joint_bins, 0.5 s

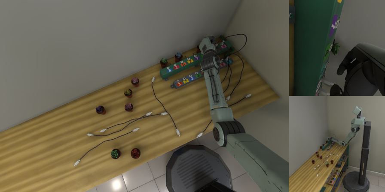R joints 24 27 68 -40 -31 -36, 738 -421 97, 10 -92 -38, 99 12 -3, 15, tips 21 32 129, 23 79 131, 8 53 82, -14 49 74. Torso joints 691. Base. Camera 347 191 840, 38 -8 -92, -45 -88 -11

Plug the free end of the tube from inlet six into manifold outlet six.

139 124 189 236 42 48 31 129 130 128 128 128 128 128 128 133 128 128 130 128 128 128 128
